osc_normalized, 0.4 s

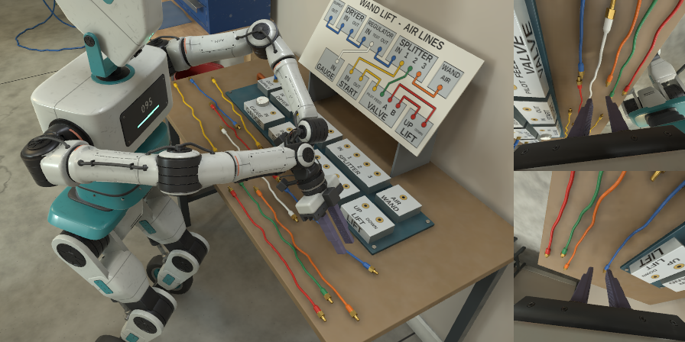R 679 -27 878, 56 -15 -82, 26 97 0, 30. L 402 170 878, -54 21 -82, -36 -93 0, 31. Base. Camera 735 -801 1783, -26 70 -67, 94 35 0

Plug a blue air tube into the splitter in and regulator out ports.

[0.000, 0.000, 0.000, 0.000, 0.000, 0.000, 0.53, 0.000, 0.000, 0.000, 0.000, 0.000, 0.000, 0.51, 0.418, 0.007, 0.057]
